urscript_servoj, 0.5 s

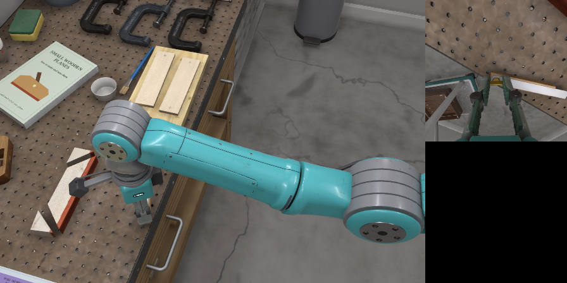R joints -49 66 39 3 -105 149, 827 622 37, -4 2 -100, 99 -16 -4, 23. Camera 429 681 781, 52 -28 -81, -47 -88 0
servoj([-0.8559, 1.1457, 0.6748, 0.0460, -1.8272, 2.6018])
rq_move(194)

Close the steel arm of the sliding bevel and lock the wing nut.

servoj([-0.8533, 1.1524, 0.6571, 0.0541, -1.8219, 2.9778])
rq_move(255)
